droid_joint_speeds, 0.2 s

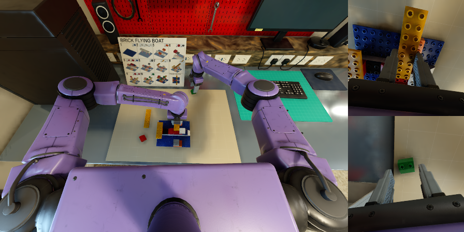R joints 81 16 81 48 65 90 83, 640 -150 59, 0 0 -100, -97 -23 0, 48. L joints 86 16 73 105 -73 -88 -67, 384 -24 69, 1 0 -100, -6 -100 0, 31. Torso joints 837. Base. Head -1 63. Camera 113 -1 682, 45 -1 -89, -2 -100 0

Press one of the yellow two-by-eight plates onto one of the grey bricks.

[0.00, 0.00, 0.00, 0.00, 0.00, 0.00, 0.00, 0.49, -0.03, 0.01, 0.02, -0.01, 0.00, -0.02, -0.01, 0.51, 0.001, 0.000, 0.000, 0.00, 0.00, 0.00]
